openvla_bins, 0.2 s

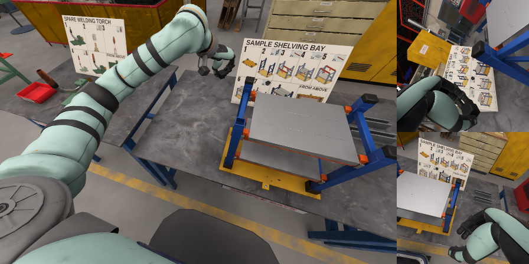R 381 63 142, -45 58 69, 59 -39 71, 24, tips 13 21 105, 18 58 105, 4 58 105. L 83 -206 497, 6 30 95, -91 41 -7, 21, tips 12 -21 104, 18 -55 105, 3 -55 105. Base. Head 19 46. Camera 1314, -6 -57 -82

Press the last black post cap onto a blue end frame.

128 128 128 128 128 128 76 128 128 128 128 128 128 128 128 128 130 140 93 130 137 149 22 128 128 128 128 128 128 128 128 128 128 128 128 128 128
